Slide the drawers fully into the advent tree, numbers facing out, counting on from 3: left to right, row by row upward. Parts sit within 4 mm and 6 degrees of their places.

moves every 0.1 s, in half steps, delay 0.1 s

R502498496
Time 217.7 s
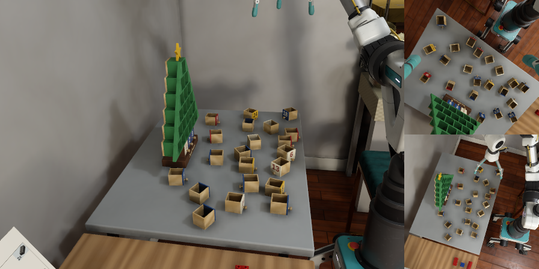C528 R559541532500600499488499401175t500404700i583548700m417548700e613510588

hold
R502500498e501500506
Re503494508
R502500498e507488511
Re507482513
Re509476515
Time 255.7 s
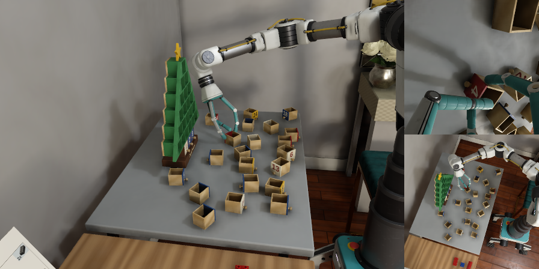C528 R515655543532587462556450434047t500530679i526515701m473515701e580572589

hold
Ri492498499
Rm508498499
hold
hold
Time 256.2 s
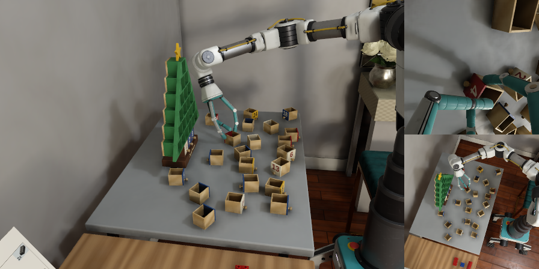C528 R515655543532587462556450434045t500530679i525513701m475513701e580572589

R502478498
R502456496502502500500e501478506
R503442492508514501500e510466519
R503438484516530503500
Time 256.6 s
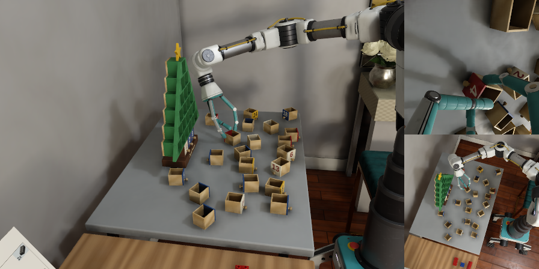C528 R515653543532587462556450434045t500530679i525513701m475513701e580570589

R501440466526552504500
R499438446529570507500
R497444427531582509500
R494450417527588511500e514464517
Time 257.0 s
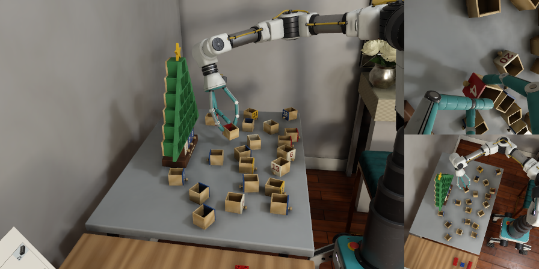C528 R514644539522592466539460417045t500530679i525512701m475513701e584564595

R490460411523592514500e503468506
R491468407517592516500
R489472407512592517500
R487474404508594521500
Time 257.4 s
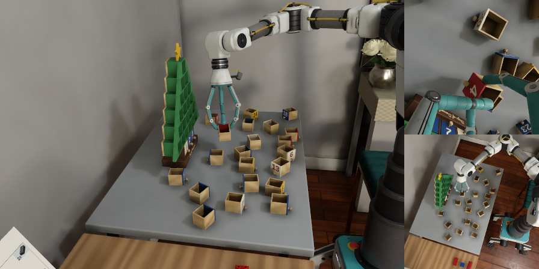C528 R511637526500597476494476403045t500530679i525513701m475513701e586558597

R485480406502594522500
R485484406498594526500
R483486406491592527500e462522456
R479490406487590531500e457530448
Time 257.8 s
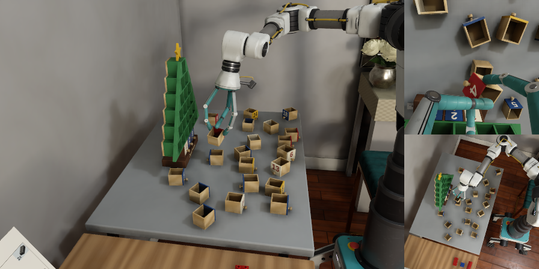C528 R507634512477596486448476418045t500530679i525513701m475513701e582558593

R475492407481588532500e455540440
R470496409477586534500
R464502416472584538500
R457508426470582539500
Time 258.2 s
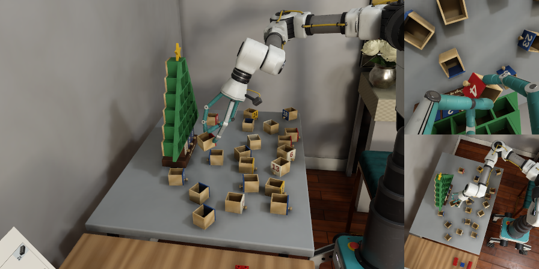C528 R501633498456590495421459454045t500530679i525512701m475513701e574564582

R455512448471570535500
R461512470473554530500e490556457
R473508489482534520500
hold
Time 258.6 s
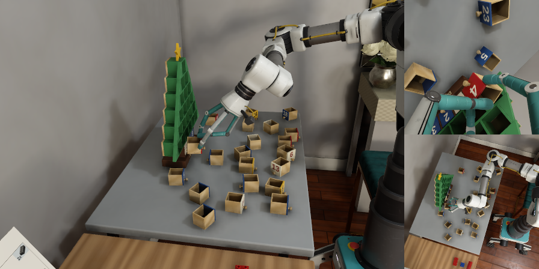C528 R492634488438579504421438500045t500530679i525512701m475513701e569577570

hold
hold
hold
R494508503500502502500
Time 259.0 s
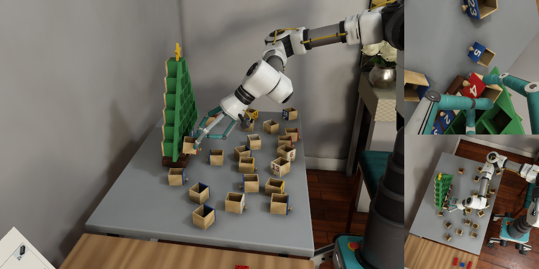C528 R490634489436577505423436505045t500530679i525512701m475513701e569577570

R487516509498504504500
R487518511
R491514509
R495508506
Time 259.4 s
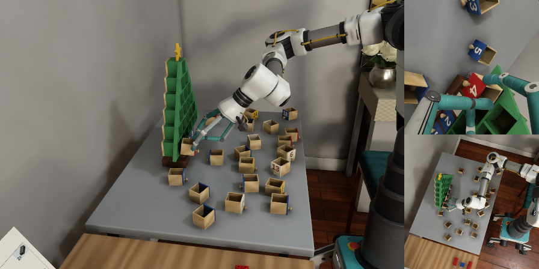C528 R488637490435576506424435507045t500530679i525512701m475513701e570579570

R497504506500502500500
R492498503500504496500
R486492499499510492500
R475484492498516484500
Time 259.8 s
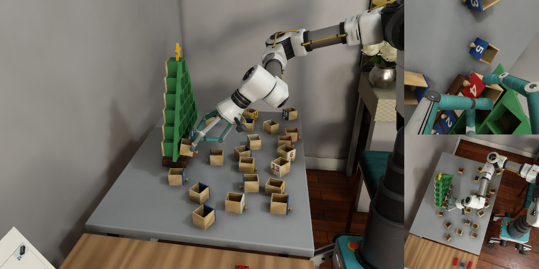C528 R487638491436577507424436509044t500530679i525512701m475513701e569579570

R469482487496520478500
R463482490496520478500
R465486493498514484500
R476488496499508490500
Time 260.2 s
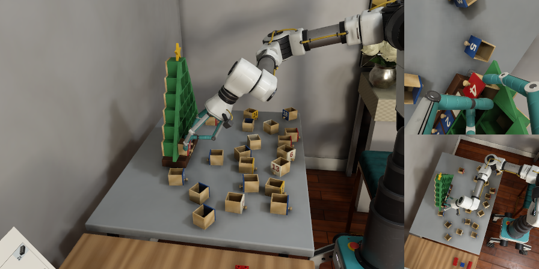C528 R482636490447584511418446518044t500530679i525512701m475512701e565576562

R488492499e493488489
Re496492498
hold
hold
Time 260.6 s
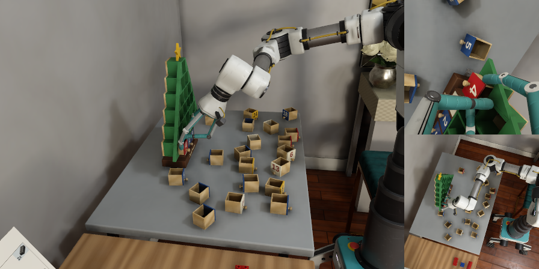C528 R480635490449585512417448520044t500530679i525512701m475512701e564575560

hold
Ri508505500m492505500
hold
Ri509505500m491505500
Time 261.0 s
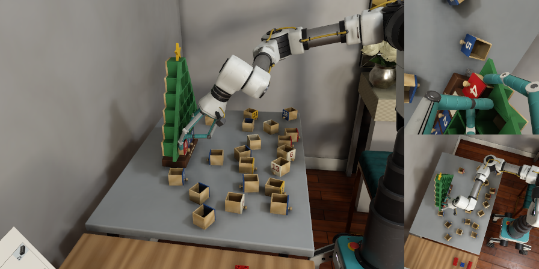C528 R480635490449585512417448520053t500530679i531516701m469516701e564575561

Ri505503499m495503499
Ri501502499m499502499
Ri499501499m501501499
Ri498500499m502500499
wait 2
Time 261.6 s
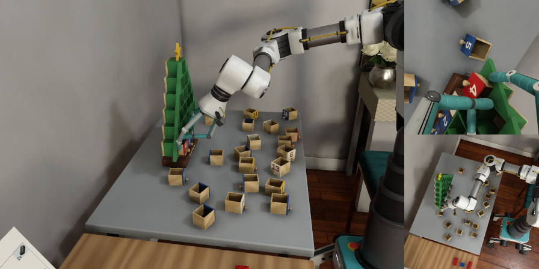C528 R480635490449585512417448520057t500530679i533518700m467519700e564575561

R529500495500486504500
R551504491501474506500
R558506483501462508500
R543506472501460510500
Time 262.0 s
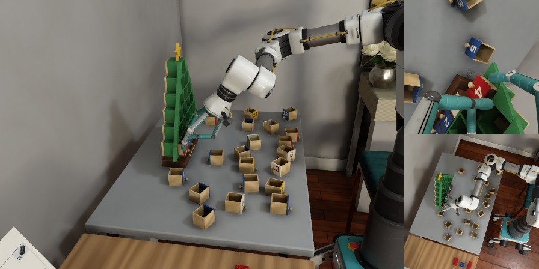C528 R486636489445584506417445510057t500530679i533518699m467519699e566576566

R519506466501464508500e512502523
R499506466501472508500
R482502476
R473500489500492502500
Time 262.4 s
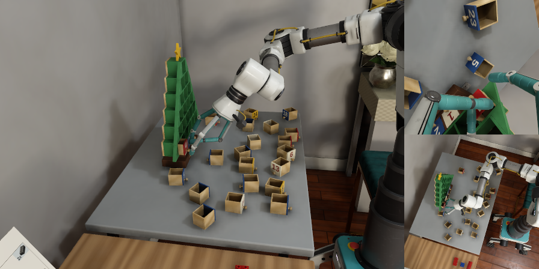C528 R487637484441581497419441495057t500530679i533518699m467519699e568577568

R468498497
R470498503
R476498502
R482498502
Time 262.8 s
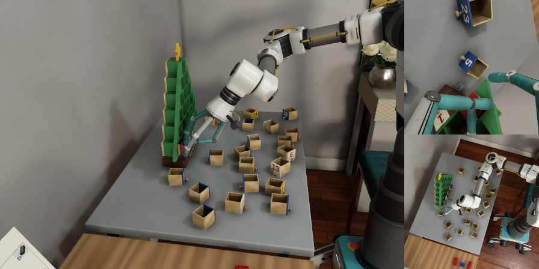C528 R481637484442581496419441494057t500530679i533518699m467519699e567576567

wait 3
Rm499502500
Rm498503501
Rm497504501
R511496495500502498500m497504501
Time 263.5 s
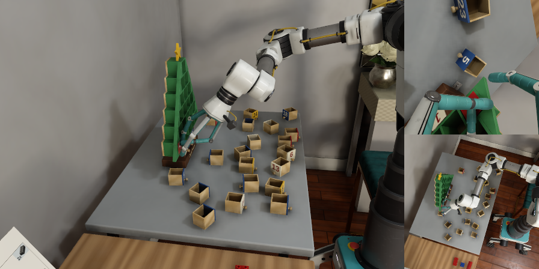C528 R480637484441581496419441495057t500530679i533518699m468518700e567576567

R527496490500506496500m497505501
R546504476501510492500m497504500e493500485
R558524457501516488500m500499499
R547538450501518486500m502497499
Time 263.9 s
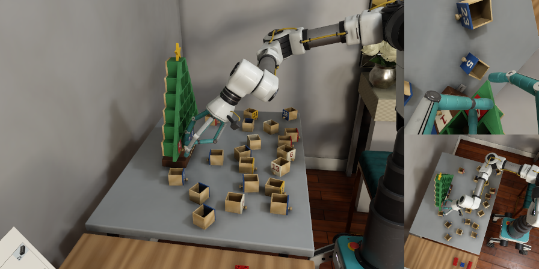C528 R486638481444583498417444499060t500530679i533518699m465522700e566577564

R520548456501516486500m502497500
R499538472501512490500
R493524485m501499500
R497508494500504498500
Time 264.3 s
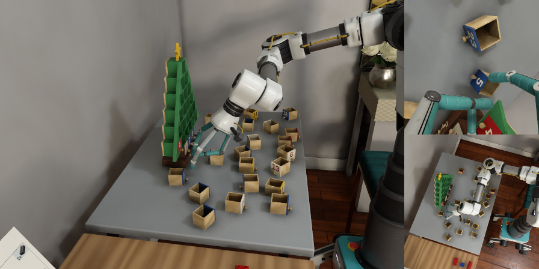C528 R488645476450586503414450504058t500530679i533518699m467520700e564580557

hold
R502498498
hold
R500500500
R492506501500498500500
R484516502
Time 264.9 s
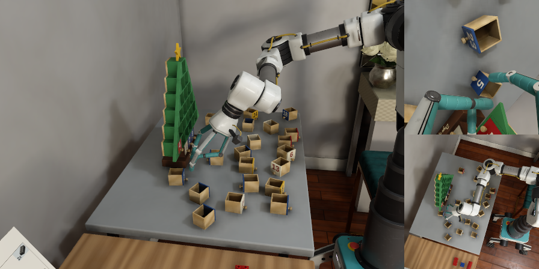C528 R488646476450587503414450506057t500530679i533518699m467519700e564580556

R470530501
R462540500
R458542500e498512480
R462538500e498510482
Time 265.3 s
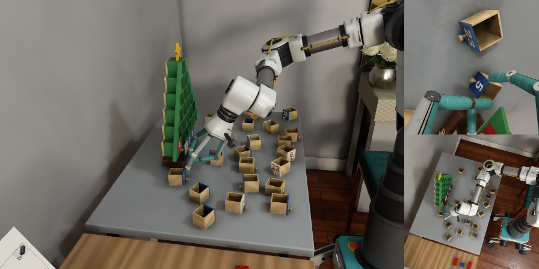C528 R484650476450587503413450505057t500530679i533518699m467519700e564582554

R474524500500498502500
R488512499
hold
hold
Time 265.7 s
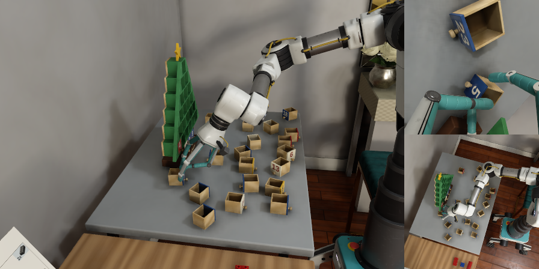C528 R479655477450587502414450504057t500530679i533518699m467519700e563583552

hold
hold
Ri494497501m506496501
hold
Ri493496501m507496501
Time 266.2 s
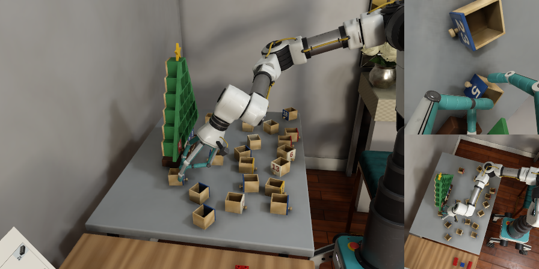C528 R478655477450586502414450504052t500530679i529517700m470517700e563583552

Ri492496500m508496500
Ri492496500m508495500
Ri491495499m510495499
Ri491496498
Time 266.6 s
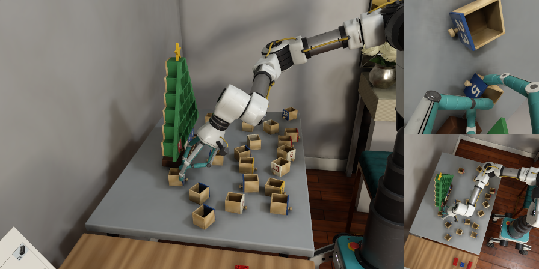C528 R478655477450586502414450504045t500530679i525513701m475513701e563583552

Ri491498498m509498498
hold
hold
R522478496500502500500
R545456494
